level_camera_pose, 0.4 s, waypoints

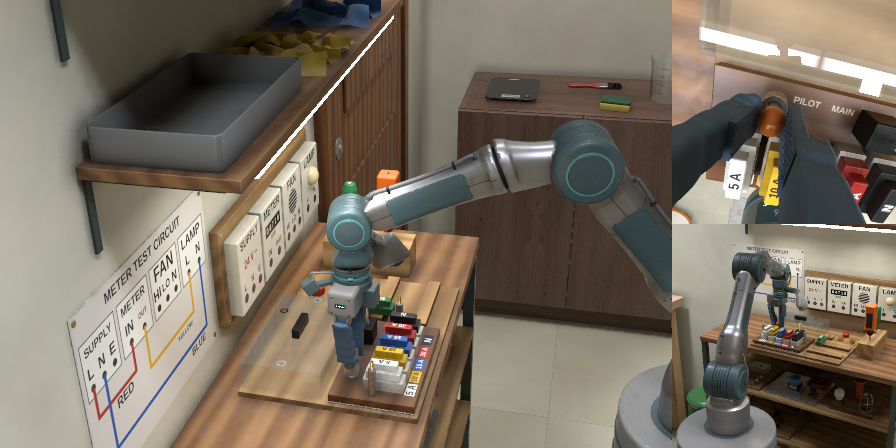R -2 910 1299, 0 100 0, 33 0 94, 20. Base. Camera 984, -2 45 89, 100 4 0
R499727575500600500533500594020 B500500500

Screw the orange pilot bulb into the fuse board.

R500728575500600500544500590016
